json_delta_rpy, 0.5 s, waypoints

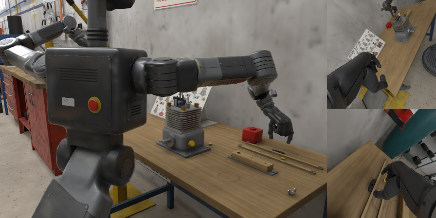R 503 -535 828, -1 -2 -100, -42 -91 2, 39, tips 15 10 125, 15 84 126, 6 43 74, -10 40 66, -21 39 59. L 413 361 1113, 0 0 -100, -50 87 1, 12, tips 17 -28 106, 17 -67 108, 6 -43 74, -10 -40 66, -21 -39 59. Base. Camera -688 -572 1233, 87 42 -24, 43 -90 -1

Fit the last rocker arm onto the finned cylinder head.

{"right": {"position": {"x": 3.7, "y": 2.2, "z": -52.8}, "rotation": {"roll": 0.4, "pitch": -0.7, "yaw": 1.3}, "thumb": {"thumb_x": 0.0, "thumb_y": -0.3, "thumb_z": 0.0}, "index": {"index_x": 0.0, "index_y": 0.2, "index_z": 0.0}, "middle": {"middle_x": 0.0, "middle_y": -0.3, "middle_z": -0.1}, "ring": {"ring_x": 0.0, "ring_y": 0.1, "ring_z": 0.2}, "little": {"little_x": -0.5, "little_y": 0.2, "little_z": -0.8}}, "left": {"position": {"x": -0.3, "y": 0.0, "z": 0.6}, "rotation": {"roll": 0.0, "pitch": -0.1, "yaw": 0.0}, "thumb": {"thumb_x": -0.1, "thumb_y": 0.0, "thumb_z": 0.0}, "index": {"index_x": 0.2, "index_y": 0.7, "index_z": -0.1}, "middle": {"middle_x": 0.0, "middle_y": -0.4, "middle_z": -0.3}, "ring": {"ring_x": -0.1, "ring_y": -0.5, "ring_z": -0.7}, "little": {"little_x": 0.0, "little_y": -0.4, "little_z": -0.3}}}
